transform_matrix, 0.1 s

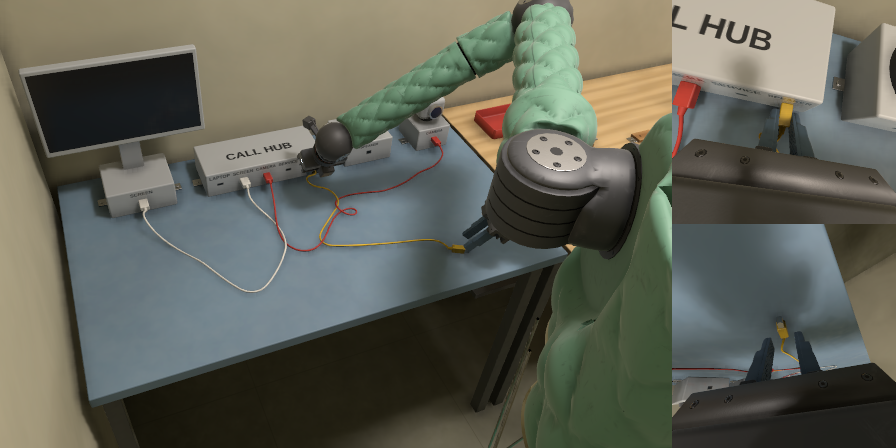R 462 267 44, -8 58 -81, -99 -12 0, 30. L 625 678 40, 48 33 -81, 57 -82 0, 15. Base. Camera -611 412 1042, 72 11 -69, 20 -98 5
right matrix: 0.099 -0.992 -0.077 0.462 -0.808 -0.125 0.576 0.267 -0.581 0.005 -0.814 0.044; gripper: 0.030
left matrix: 0.669 0.568 0.479 0.625 0.462 -0.823 0.329 0.678 0.581 0.001 -0.814 0.040; gripper: 0.015
base: 0.000 0.000 0.000

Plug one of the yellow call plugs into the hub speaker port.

right matrix: 0.094 -0.993 -0.066 0.461 -0.812 -0.115 0.572 0.268 -0.576 0.000 -0.818 0.026
left matrix: 0.663 0.568 0.488 0.630 0.459 -0.823 0.335 0.682 0.592 0.002 -0.806 0.040; gripper: 0.000
